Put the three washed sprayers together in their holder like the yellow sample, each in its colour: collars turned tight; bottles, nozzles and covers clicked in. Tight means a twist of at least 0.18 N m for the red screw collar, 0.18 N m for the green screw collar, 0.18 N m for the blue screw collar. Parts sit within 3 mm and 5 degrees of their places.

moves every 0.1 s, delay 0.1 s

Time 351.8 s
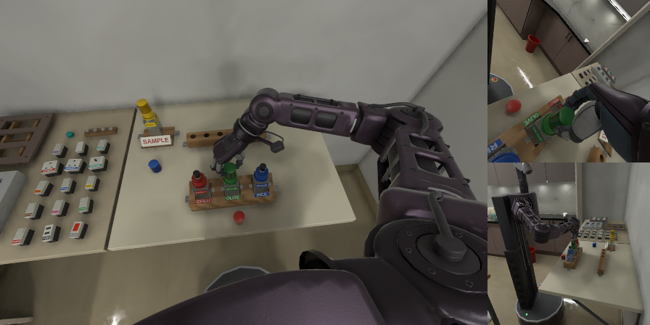C557 R489626321499600501408499460028t513518604i520558605m505558605r491536547l482535543e572580311 E481558

hold
hold
hold
R499500499
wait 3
R500503499t500511498i500496499m500495499
R501505500500499499500t500504500i500498500m500498500
R501505500t500499500i500501500m500501500
R500504500499500499500t500497500i500503500m500503500
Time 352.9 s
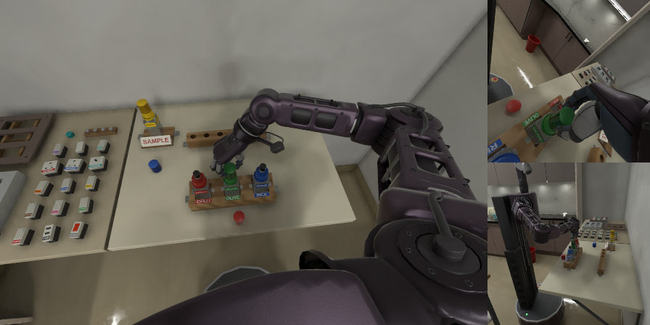C557 R489627321499600501408499460028t512518604i520558605m505558605r491536547l482535543e572580311 E481558

Rt500495500i500505500m500505500
Rt500493500i499509500m500508500r500500501l500499501
R500500499t500496500i499507500r500498505l500498505
Ri500504500m500503500r500499504l500499503
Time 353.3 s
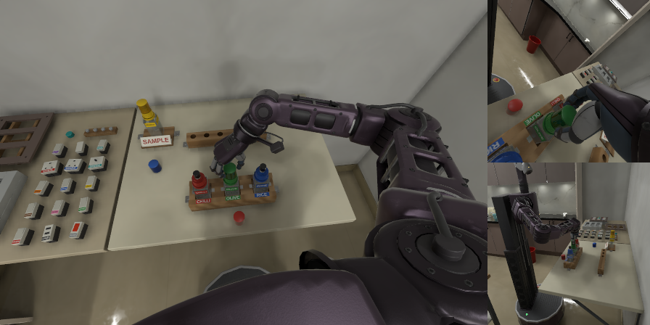C557 R489628321500600500408500460038t512513605i520564605m505564605r491536547l482535543e572581311 E481558

Rr500498505l501498503
Rr500500503l501499504
R499498499t500497500i500503500m500504500
R499486499r500500502
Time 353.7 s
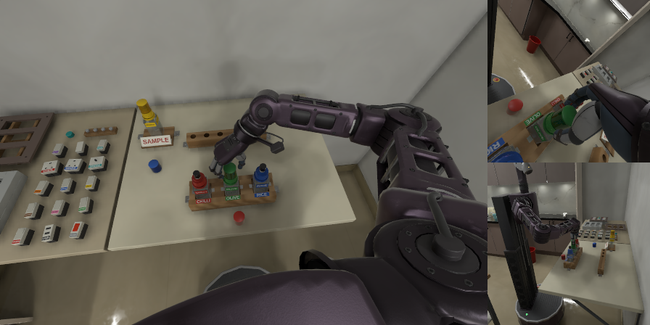C557 R489628321500600500408500460044t512511604i520568605m505567605r491534552l482532547e572581311 E481558

R500475496501501500500
R503479484501502500500
R507494471500503500500r500500501
R509514463499503500500
